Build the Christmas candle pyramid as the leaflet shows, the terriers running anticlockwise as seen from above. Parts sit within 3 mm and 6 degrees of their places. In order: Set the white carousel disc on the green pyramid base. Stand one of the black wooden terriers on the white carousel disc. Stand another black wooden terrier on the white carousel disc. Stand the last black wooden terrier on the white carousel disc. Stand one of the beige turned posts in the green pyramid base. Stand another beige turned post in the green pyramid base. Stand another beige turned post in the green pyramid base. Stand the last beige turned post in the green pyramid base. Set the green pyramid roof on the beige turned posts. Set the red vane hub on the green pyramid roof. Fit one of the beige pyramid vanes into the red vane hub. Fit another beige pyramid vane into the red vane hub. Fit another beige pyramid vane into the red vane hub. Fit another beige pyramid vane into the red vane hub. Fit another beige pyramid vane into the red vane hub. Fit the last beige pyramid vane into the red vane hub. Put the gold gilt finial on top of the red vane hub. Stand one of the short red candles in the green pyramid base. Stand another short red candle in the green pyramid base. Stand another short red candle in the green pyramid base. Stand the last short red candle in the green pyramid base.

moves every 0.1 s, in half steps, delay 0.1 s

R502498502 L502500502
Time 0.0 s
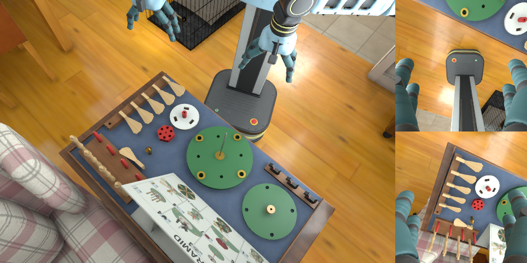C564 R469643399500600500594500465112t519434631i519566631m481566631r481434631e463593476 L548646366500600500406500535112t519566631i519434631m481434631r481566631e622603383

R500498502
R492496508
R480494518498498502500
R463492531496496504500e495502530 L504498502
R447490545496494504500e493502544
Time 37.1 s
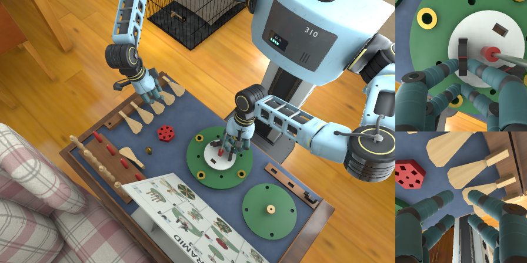C564 R466696377529596507475500597016t519483631i519516631m481517631r481483631e468626446 L532708334491597479404497527007t519513630i519490631m481493631r481507631e587628295

L508458500500498500500t500507500i500492500m500490500r500509500
L530446487500488500500t500504500r500509500
L555450469502476500500t500500501m500493500
L579466448504460498500e583478468
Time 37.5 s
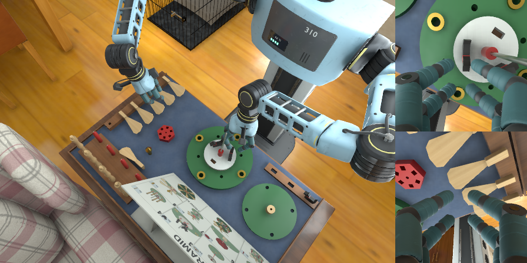C564 R465696377529596507475500597016t519483631i519516631m481517631r481483631e468626446 L534701333492597478403497523020t519520630i519483631m481485631r481515631e590625294

R504498500500500500500 L595486434504448498500e599488468
L605500428504440496500
L607506426504434496500
L607508426502430494500
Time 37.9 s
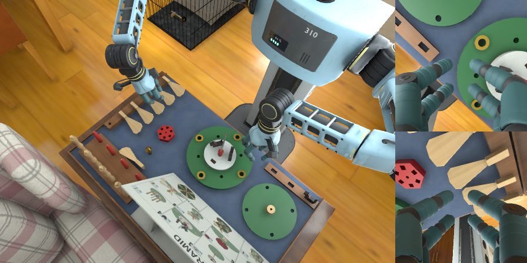C564 R466696377529595507475500597016t519483631i519516631m481517631r481483631e468627446 L550699322499598480400497492020t519518631i519482631m481482631r481517631e606622289

L607508426500430494500
L607510426498432494500
L607510426496434494500e612516514
L603518428494440494500
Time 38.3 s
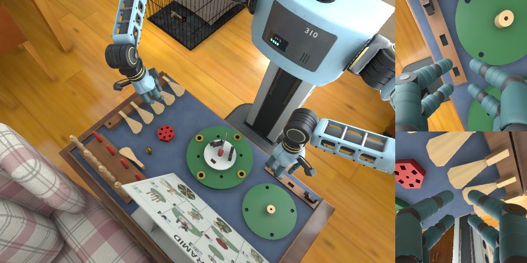C564 R466696377529595507475500597016t519483631i519516631m481517631r481483631e468627446 L569700309509598482412499452020t519518631i519482631m481482631r481517631e628625287

L597524432494448494500
L571540451496466496500
L545548469498480496500
L522538488
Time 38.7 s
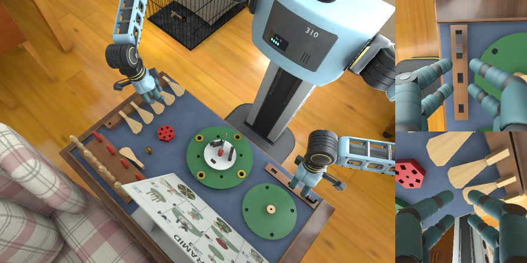C564 R466696377529596507475500597016t519483631i519516631m481517631r481483631e468627446 L584705298516597484429500430020t519518631i519482631m481482631r481517631e646629292

L508520496
hold
L502500502498500500500
hold
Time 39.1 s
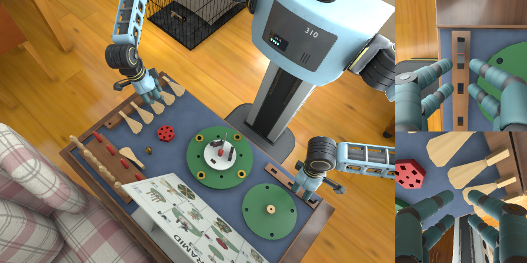C564 R466696377529595507475500597016t519483631i519516631m481517631r481483631e468627446 L585709297517597484430500428020t519518631i519482631m481482631r481517631e647631292

hold
L502514500
L504528500
L506534498
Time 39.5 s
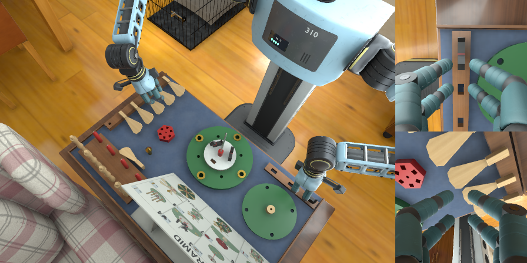C564 R466696377529596507475500597016t519483631i519516631m481517631r481483631e468627446 L586710297517597483430500428020t519518631i519482631m481482631r481517631e647631292

L506528500
L504516500e500510498
Le500508498
hold
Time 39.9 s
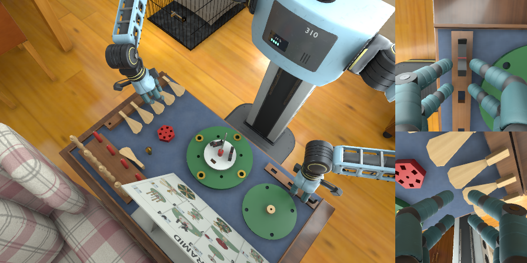C564 R466696377529596507475500597016t519483631i519516631m481517631r481483631e468627446 L586715296517597483430500428020t519518631i519482631m481482631r481517631e646633291

hold
hold
Lt500495499i500505500m500504500r500496500
Lt500495499
Lt500495500m500504500
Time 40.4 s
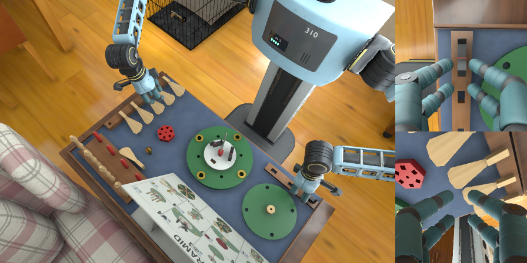C564 R466696377529596507475500597016t519483631i519516631m481517631r481483631e468627446 L586715296517597483430500428015t519515631i519484631m481484631r481516631e647633292

Lt500496500i500505500m500504500r500496500
Lt500496500m500504500
Lt500496500i500505500m500504500r500496500
Lt500501500i500499500m500504500r500496500
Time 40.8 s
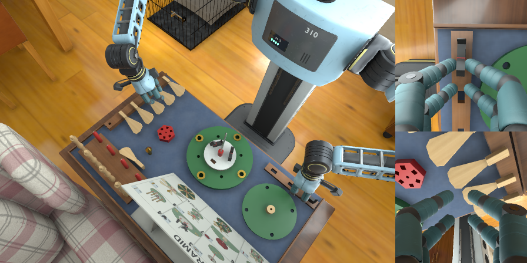C564 R466696377529596507475500597016t519483631i519516631m481517631r481483631e468627446 L586715296517597483430500428007t519511631i519488631m481488631r481511631e647633292

Lm500504501
Lm500504500r500496500
Lm500505500r500496501
hold
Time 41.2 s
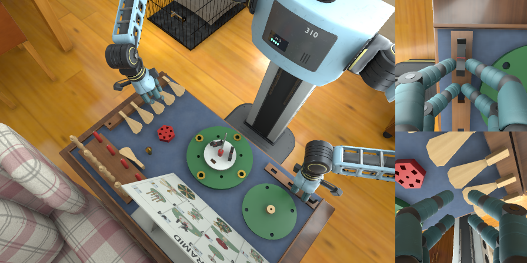C564 R466696377529596507475500597016t519483631i519516631m481517631r481483631e468627446 L586715296517597483430500428009t519512631i519487631m481493631r481508631e647633292

Lt500491496i500514494m500513493r500488494
Lt500495500i500505500m500503499r500497499
Lt500498499i500505498m500507497r500493497
Lt500489495i500519491m500520489r500479489
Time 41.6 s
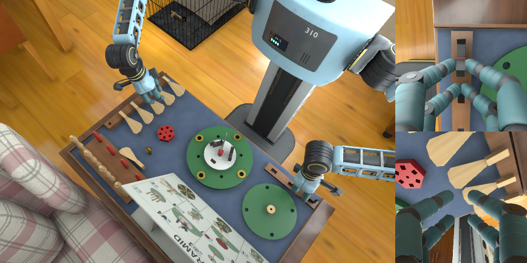C564 R466696377529596507475500597016t519483631i519516631m481517631r481483631e468627446 L586715296517597483430500428006t519511631i519488631m481494631r481507631e647633292

Lt500480488i500531480m500532478r500468478
Lt500478487i500534477m500535474r500465474
hold
hold
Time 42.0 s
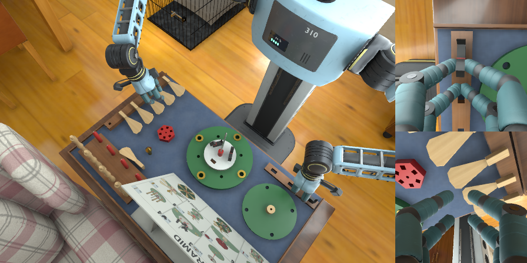C564 R466696377529596507475500597016t519483631i519516631m481517631r481483631e468627446 L586715296517597483430500428003t519509629i519490631m481495631r481505631e647633292

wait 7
L500492502
L500484502
L496468502502506500500
L490458506504514498500
